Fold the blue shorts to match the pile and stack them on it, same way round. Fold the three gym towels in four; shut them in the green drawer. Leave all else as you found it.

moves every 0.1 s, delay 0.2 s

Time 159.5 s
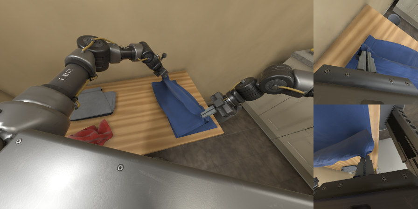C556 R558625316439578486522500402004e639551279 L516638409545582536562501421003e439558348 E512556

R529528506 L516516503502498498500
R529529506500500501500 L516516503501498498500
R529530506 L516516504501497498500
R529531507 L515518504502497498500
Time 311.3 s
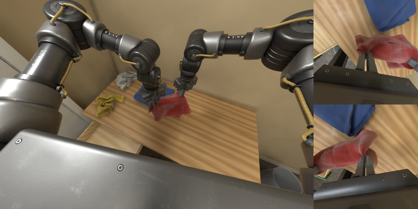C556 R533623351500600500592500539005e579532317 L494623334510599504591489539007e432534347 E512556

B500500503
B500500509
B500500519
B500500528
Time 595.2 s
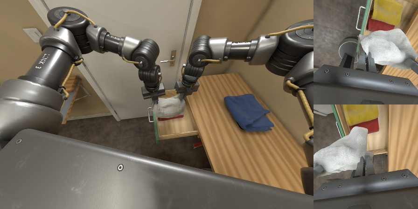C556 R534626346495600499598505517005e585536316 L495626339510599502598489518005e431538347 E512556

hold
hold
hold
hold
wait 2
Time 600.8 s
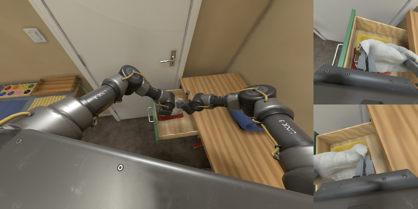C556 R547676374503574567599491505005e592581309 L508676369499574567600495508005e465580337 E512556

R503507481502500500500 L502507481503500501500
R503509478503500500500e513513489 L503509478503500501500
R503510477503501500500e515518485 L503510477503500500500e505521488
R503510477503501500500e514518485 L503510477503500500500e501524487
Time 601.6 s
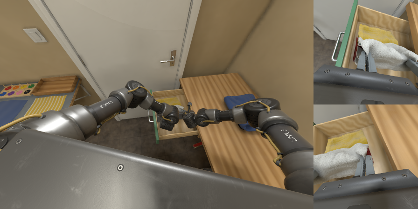C556 R549683358504570572600491503005e600591302 L510684353498569572600495508005e469594329 E512556

R503510483501500500500e506514488 L502511483501500500500e496520488
R502509486501500500500e504513488 L501510485e494520488
R501508488e503511491 L500508488e495515490
R501507490501500500500e502509493 L500506491501500500500e496511493
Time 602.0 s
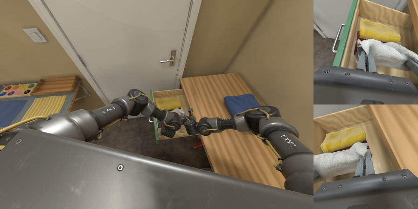C556 R550688350503568573600492504005e603598295 L511689345497568573600495508005e470604322 E512556

L501503495e498507496
R501501498 L501501498
hold
L499500500
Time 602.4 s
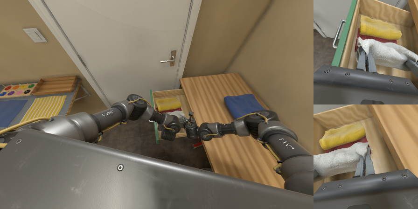C556 R551690347503568573600492504005e604600293 L512690342497568574600495508005e469607320 E512556

hold
hold
hold
R500500500
R500502497 L500502497
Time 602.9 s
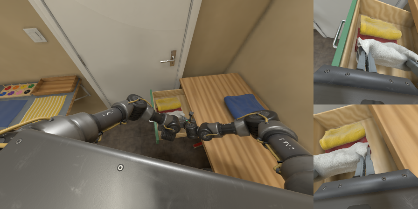C556 R551690347503568573600492504005e604600293 L511690342497568574600495508005e469607320 E512556

R501505494e501506494 L501504494499500500500e498505497
R501507492499500499500e503509491 L501506491e496507495
R502507491e503509491 L501506491499501500500e496507496
R501506492e502508492 L501507491499501500500e497507496
R501505493e502507493 L501506493e497506496
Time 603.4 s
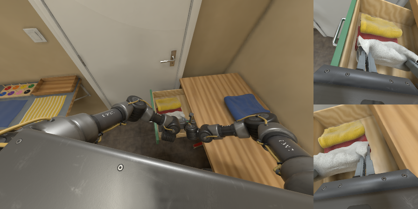C556 R551692345503568573600492504005e604602291 L512692340497568573600495508005e468609319 E512556

R501503496 L501503496e498504497
hold
hold
hold
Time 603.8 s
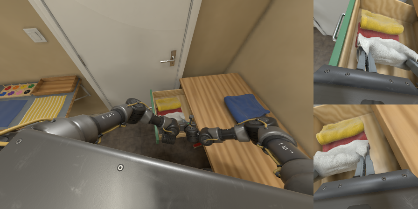C556 R551694342503569573600491504005e605605289 L512694337498569572600495508005e467611317 E512556

hold
R500500500499500500509 L500500499499500501509
R500500499499500500510 L500500498499500500510e496503499
R500499498500500500508 L500500498500500500508e494505498
R500499498500500500511 L499499498500500500518e493505498
R500497499 L500497498e494505498
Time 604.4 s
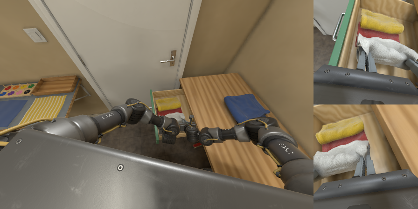C556 R551694342503569572600492504015e605605288 L512694337498570572600495508014e466612317 E512556

R500496498499500500518 L500496498500500500514e492506497
R500490497498500500500 L500491497498500500500e487509496
R500485497496500499500 L501486496496500500500e482513494
R500480497494500499500 L501480496494500499500e477520487
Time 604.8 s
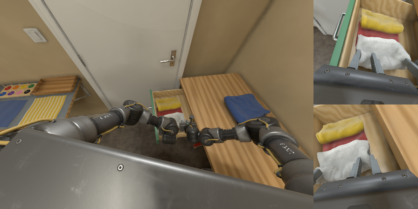C556 R551693341503570572600492504031e607604288 L512693336498570571600496508031e462615316 E512556

R500478497493500499500 L500477497494500499500e476526479
R500483498 L499483500e478520483
Le481510493
L500499500500500500500e483503501
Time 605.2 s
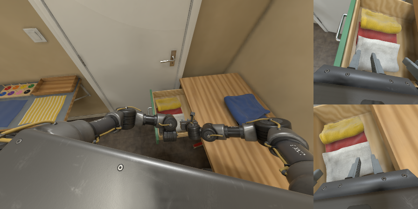C556 R551685340504575566599491505031e613602285 L513685335498576565600495508031e453624310 E512556

Le485501503
L500500500e486500504
Le487500504
Le488499504
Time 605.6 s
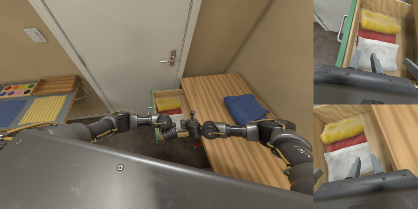C556 R551684340504575566599491505031e613602285 L513684335498576565600496509031e448625310 E512556

Le489498504
Le490498504
hold
Le493498504
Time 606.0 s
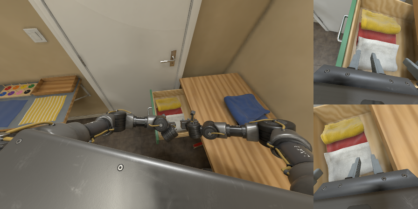C556 R551684340504575566599491505031e613602285 L513684335498576565600496508031e443625311 E512556

hold
hold
R500497500499500500503 L500497500500500499503e495499503
R499487500496500500500 L500486500497500499500e489504497
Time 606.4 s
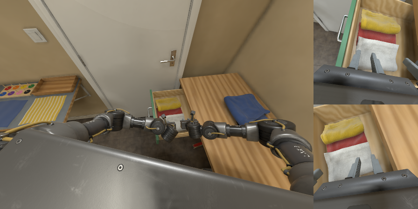C556 R551684340504575566599491505031e613602285 L513684335498576565600496508031e440624312 E512556

R499477501493500499500 L500477501493500499500e487510488
R499474503491500498500 L500474502491500499500e489515479
R500477504490500498500 L499477504490500499500
R500479506489500499500e478506513 L499478506490500498500
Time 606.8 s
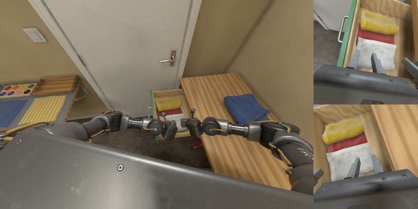C556 R551679340504579562599491506034e614603282 L513679335499579561600495508034e437626310 E512556

R499476508487501498500e474485536 L499475508488499498500
R499472511485501498500e474463549 L499472510487500498500
R499471510484501497500e479444552 L498471510486500498500
R500471509484500497500e483436547 L499472509486500498500
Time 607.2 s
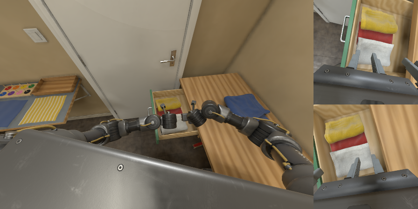C556 R551669343505587549599490508034e607605287 L512669337501588548599494510034e437634297 E512556

R500473508486500497500e484441537 L500474508487500499500
R500477507488501498500e484452527 L500478507489500499500
R500481506491501498500e487462519 L500481506492500499500
R499486504494500499500e491473512 L499486504495500500500
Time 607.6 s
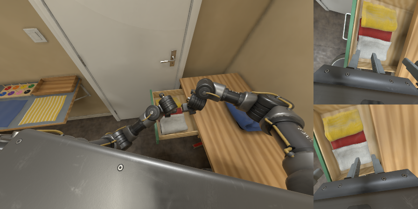C556 R551658346508595531599489510034e600583305 L512658341503596529599493511034e451637286 E512556

R499493502
R500497501498500500500
hold
R500500500500500500500
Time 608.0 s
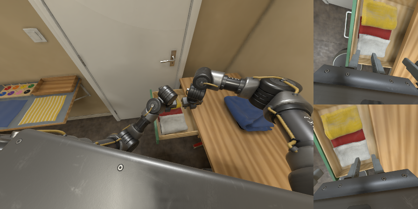C556 R551652348510597522599488510034e597571311 L512652343504598521599494511034e458635287 E512556

L500500500
R500500500500500500504
R502496496500499500500e504493500
R506490491500498500515e511483499
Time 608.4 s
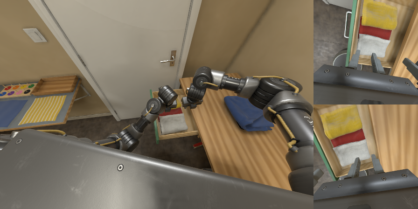C556 R550652348510597521599488510034e597571311 L512652343504598521599494511034e458635287 E512556

R510483484499497501500e515474498
R513479480498495501514e517466497
R515475476497493501500e519456495
R517471473497492501515e520449492
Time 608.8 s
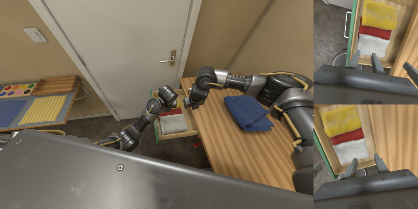C556 R553647344508597521598489514056e602561310 L512652343504598521599494511034e458636287 E512556

R518468470497492501500e521446488
R519467467496492501511e524454483
R519466465495491501500e525458479
R518466464493489501511e522458477
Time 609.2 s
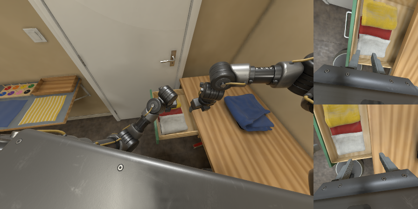C556 R559637334506598519597490523077e609545307 L512652343504598521599494511034e458635287 E512556

R518466464492488501500e520462475
R516466465492488501508
R515469467492489500500
R513472471493490500503
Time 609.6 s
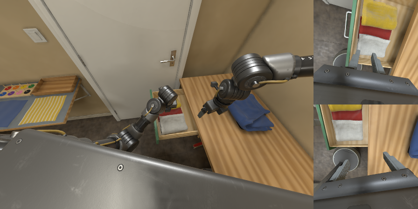C556 R567623320502599511592494538099e618529298 L512652343504598521599494511034e458635287 E512556

R511477476495492500500
R509481480496494501500
R505488488497496500500
R502494495
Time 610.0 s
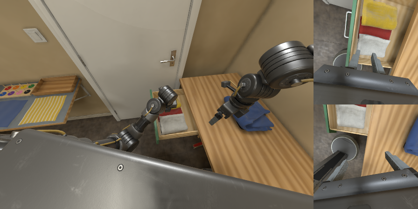C556 R572612308500600503586498551110e625520288 L512652343504598521599494511034e458635287 E512556

hold
hold
hold
hold
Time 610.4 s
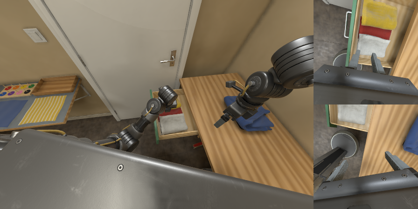C556 R574609304500600500584500554110e627518285 L512652343504598521599494511034e458635287 E512556

L500499503501499499500
L500499510504499499500
L499498519509499498500
L499496527513499497500
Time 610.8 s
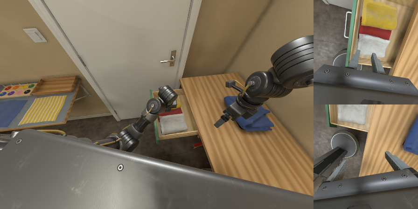C556 R574609304500600500584500554110e627518285 L512652343504598522599493511034e458635287 E512556

L500494534517499495500
R500500500 L501492539519500493500
L501490541520501491500
L501488540520503489500
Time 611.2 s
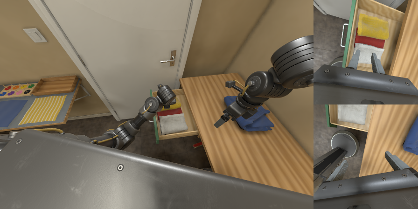C556 R574609304500600500584500554110e627518285 L512650356508591541598486511034e447634296 E512556

L502487538520506487500e456486527
L501489532517509485500e452482528
L498492524512511485500e449478527
L494497516507513485500e447474525
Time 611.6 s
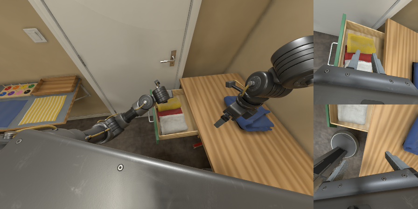C556 R574609304500600500584500554110e627518285 L512646370522576562596471502034e435630304 E512556

L489502507501514486500e446470522
L481508499495515487500e446467519
L472512492490514489500e446464515
L464515487485512492500e449463511
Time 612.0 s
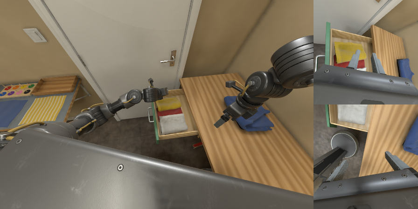C556 R574609304500600500584500554110e627518285 L510645378546562564587453483034e414620315 E512556

L457516482481509494500e452462507
L453515479478507495500e456463503
L451512477477504497500e460465500
L452509476478502498500e465469497
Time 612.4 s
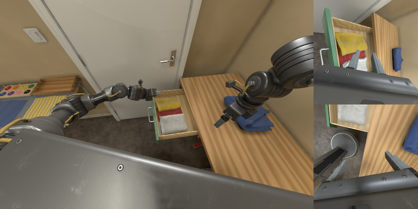C556 R574609304500600500584500554110e627518285 L494651372564566540576438481034e389602319 E512556

L456507477479501499500e471474495
L462504480482500499500e477477495
L468501484485499500500e482481496
L477500488489499500500e488487497
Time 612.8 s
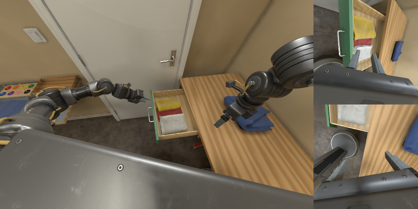C556 R574609304500600500584500554110e627518285 L478654364567572520574433496034e379593318 E512556

L487500492493499500500e493493498
hold
hold
L500500500
